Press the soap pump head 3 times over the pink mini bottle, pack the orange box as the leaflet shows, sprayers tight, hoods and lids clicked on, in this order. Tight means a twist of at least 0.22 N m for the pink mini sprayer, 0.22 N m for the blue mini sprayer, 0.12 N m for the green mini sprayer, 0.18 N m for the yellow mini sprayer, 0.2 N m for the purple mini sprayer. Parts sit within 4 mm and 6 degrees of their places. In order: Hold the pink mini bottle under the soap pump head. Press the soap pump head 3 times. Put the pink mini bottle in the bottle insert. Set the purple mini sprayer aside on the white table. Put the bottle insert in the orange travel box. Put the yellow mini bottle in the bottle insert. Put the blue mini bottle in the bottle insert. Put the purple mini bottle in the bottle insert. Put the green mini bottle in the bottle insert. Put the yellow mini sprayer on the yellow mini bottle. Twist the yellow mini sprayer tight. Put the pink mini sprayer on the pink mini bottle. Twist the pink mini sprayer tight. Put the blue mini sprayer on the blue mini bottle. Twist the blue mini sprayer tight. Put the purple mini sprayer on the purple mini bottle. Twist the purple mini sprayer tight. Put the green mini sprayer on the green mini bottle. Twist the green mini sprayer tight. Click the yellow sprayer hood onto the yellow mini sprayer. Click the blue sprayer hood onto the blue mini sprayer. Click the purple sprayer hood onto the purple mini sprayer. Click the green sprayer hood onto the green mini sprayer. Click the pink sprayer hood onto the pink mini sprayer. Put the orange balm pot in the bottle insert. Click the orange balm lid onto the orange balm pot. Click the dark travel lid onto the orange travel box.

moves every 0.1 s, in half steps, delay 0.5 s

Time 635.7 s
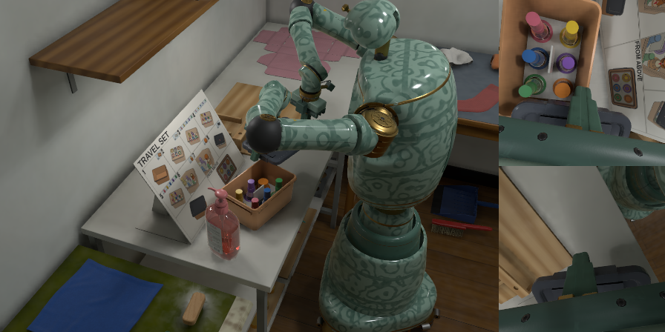C539 R541750604492599509572512431000e542672667 L498747560470594486428488569000e506679497

B492503508
B493503507
B494503506
B496502504
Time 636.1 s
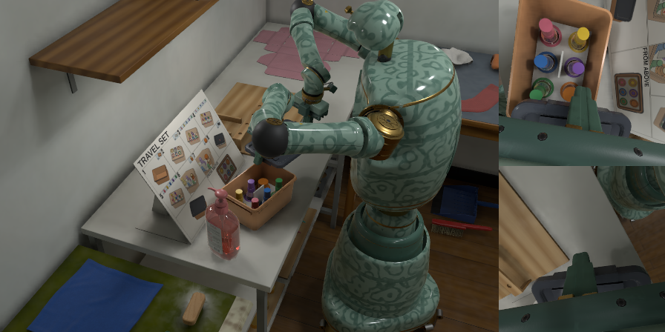C539 R543750600492599509573512433000e543672663 L501747555471594485427488567000e511679492

hold
hold
hold
hold
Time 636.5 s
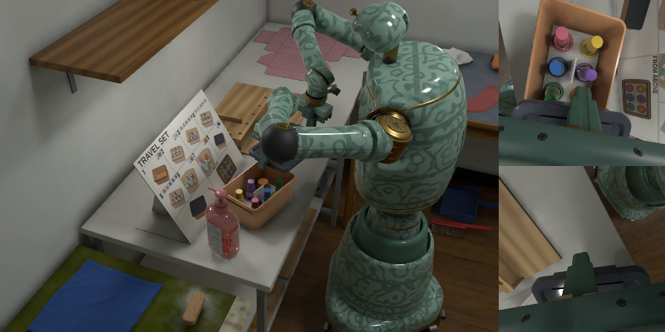C539 R545750596492599508575512434000e543672660 L504747550471594484425488565000e515679488

R489498486 L504498500
R483498481 L497498492
R473498469 L488500483
R465500458 L480500472
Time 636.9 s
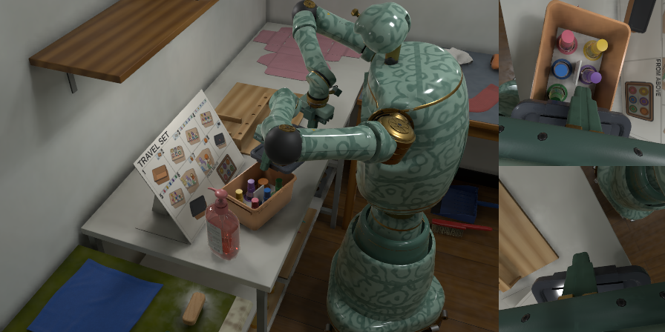C539 R545750595492599508575512435000e544672659 L505747549471594484425488565000e516679487

R457500448 L471502464
R451500441 L467502457
R447500439 L466502455
R447500439 L466502457
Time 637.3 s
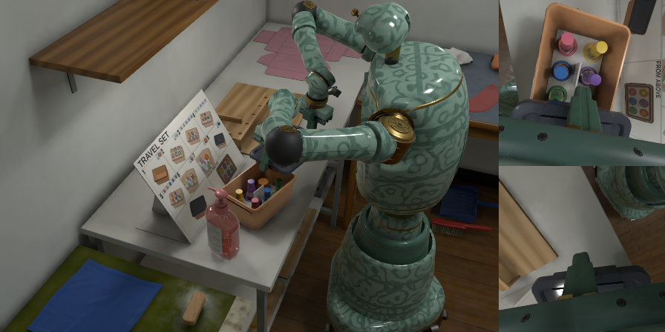C539 R544750594492599508575512435000e543672658 L504747548471594484425488565000e517679485

R447500439 L466502457
R449500440 L467500457
R454500444 L472500462
R459500451 L478500472
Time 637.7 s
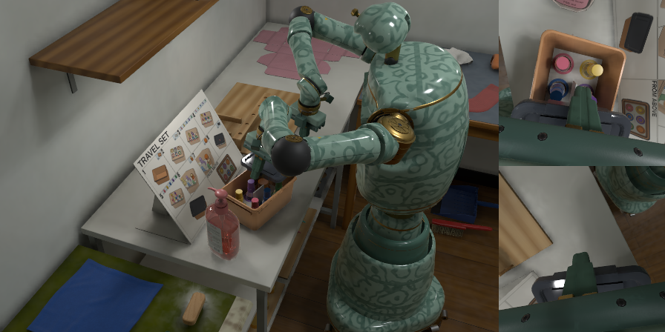C539 R537751585492599509575512435000e540674649 L496748539471594484425488565000e521681477

R467498464 L486500482
R476496475 L497500492502502496500
R486496482 L505498503
hold
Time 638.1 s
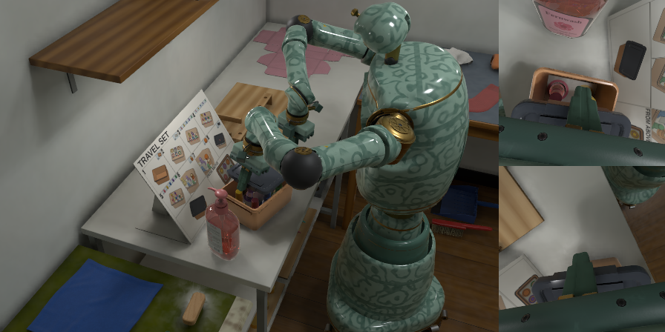C539 R527752574492599509575512435000e538677639 L486749527471594484425488565000e526683468

hold
L513498511
hold
R493498492 L513500511
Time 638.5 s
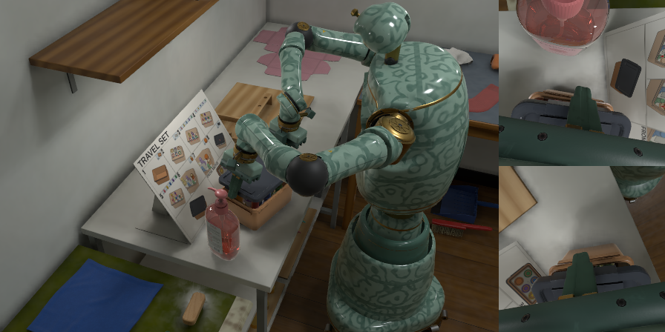C539 R522752567492599509575512435000e537679632 L481749521471594484425488565000e528684465

R492500494 L513502511
R492502494 L513506511
R493506492 L511508510
R493508492 L511510510
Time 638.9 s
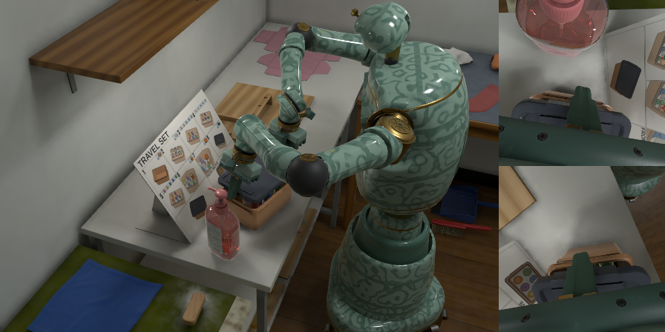C539 R521752567492599509575512435000e537679632 L481749520471594484425488565000e528684465

R492510494e496518498 L511512510503500499500
R492512494 L511514510
R493514492 L511516510
R493516492 L511518510
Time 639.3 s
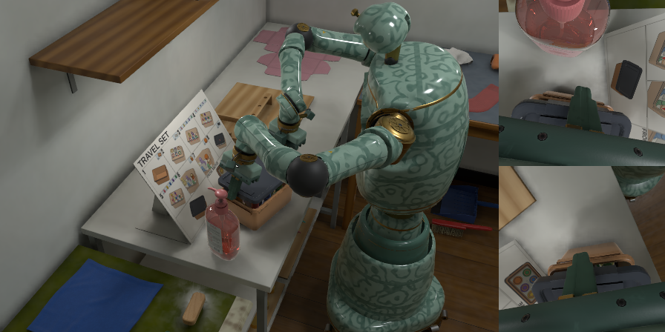C539 R521753567492599509575512435000e537680632 L481750520471594484425488565000e528684465

R493518492 L511520510
R493516492 L513518511
R493514492 L513516511
R493512492 L512514512
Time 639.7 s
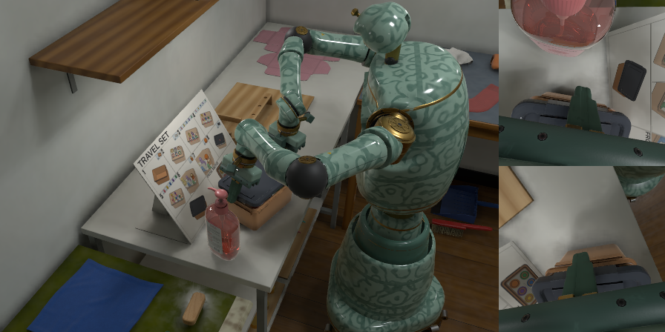C539 R521756567492599509575512435000e536683632 L481753520471594484425487564000e528686465

R493512492 L510514512
R493510492 L513512511
R493514492 L513516511
R493514492 L513518511
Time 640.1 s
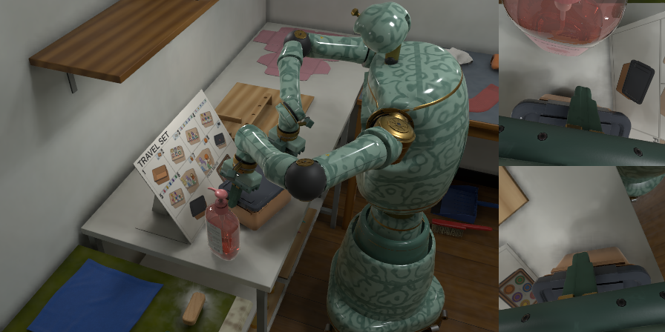C539 R521761567492599509575512435000e535687631 L481758520471594484424487564000e527688465

hold
hold
hold
hold
